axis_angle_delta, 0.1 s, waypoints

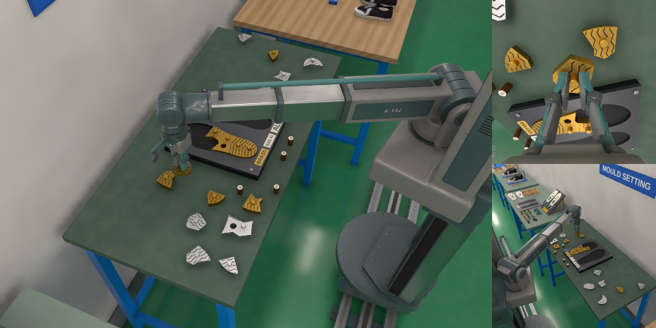R 623 507 958, 0 0 -100, 100 -1 0, 13. Base. Camera -13 1063 2009, 36 -50 -79, -82 -58 -1

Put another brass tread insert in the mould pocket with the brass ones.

position: 1.2 -8.9 0.0; rotation: 0.00 0.00 1.00 25.5; gripper: 0.0
base: 0.0 0.0 0.0
